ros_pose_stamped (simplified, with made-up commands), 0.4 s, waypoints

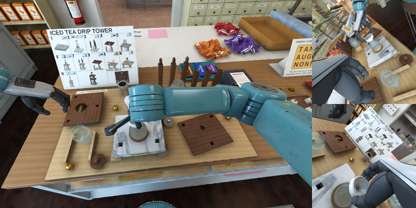R 428 36 912, 0 0 -100, 96 27 0, 46, tips 15 16 124, 24 78 125, 6 77 125. L 469 303 944, 0 0 -100, -27 96 0, 39, tips 15 -20 124, 24 -74 125, 6 -74 126. Base. Camera 159 -7 1319, 63 -6 -78, -10 -100 0
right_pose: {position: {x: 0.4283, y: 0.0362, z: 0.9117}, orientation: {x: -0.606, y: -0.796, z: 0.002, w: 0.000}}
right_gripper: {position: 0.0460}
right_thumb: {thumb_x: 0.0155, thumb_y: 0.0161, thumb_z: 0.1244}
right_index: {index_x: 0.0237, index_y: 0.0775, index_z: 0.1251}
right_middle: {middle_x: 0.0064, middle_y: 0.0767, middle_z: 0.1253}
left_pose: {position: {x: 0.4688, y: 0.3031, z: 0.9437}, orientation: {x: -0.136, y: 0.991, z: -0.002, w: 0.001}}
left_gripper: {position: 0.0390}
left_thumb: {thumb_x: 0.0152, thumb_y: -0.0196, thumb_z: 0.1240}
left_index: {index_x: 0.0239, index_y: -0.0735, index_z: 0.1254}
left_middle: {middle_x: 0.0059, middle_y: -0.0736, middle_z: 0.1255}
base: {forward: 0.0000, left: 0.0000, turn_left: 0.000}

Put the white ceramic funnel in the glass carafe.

right_pose: {position: {x: 0.4283, y: 0.0362, z: 0.9029}, orientation: {x: -0.606, y: -0.796, z: 0.002, w: 0.000}}
right_gripper: {position: 0.0314}
right_thumb: {thumb_x: 0.0165, thumb_y: 0.0355, thumb_z: 0.1213}
right_index: {index_x: 0.0226, index_y: 0.0677, index_z: 0.1235}
right_middle: {middle_x: 0.0063, middle_y: 0.0669, middle_z: 0.1230}
left_thumb: {thumb_x: 0.0153, thumb_y: -0.0191, thumb_z: 0.1240}
left_index: {index_x: 0.0239, index_y: -0.0732, index_z: 0.1254}
